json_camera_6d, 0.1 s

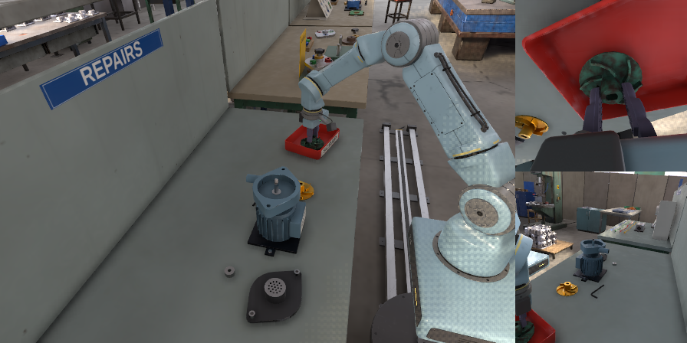R 189 -119 1126, 4 80 60, 66 -47 58, 25. Camera 648, -6 -79 -61
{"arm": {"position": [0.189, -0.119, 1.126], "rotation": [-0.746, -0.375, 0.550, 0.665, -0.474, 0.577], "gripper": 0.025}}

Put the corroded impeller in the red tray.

{"arm": {"position": [0.190, -0.108, 1.133], "rotation": [-0.746, -0.377, 0.550, 0.665, -0.475, 0.576], "gripper": 0.012}}
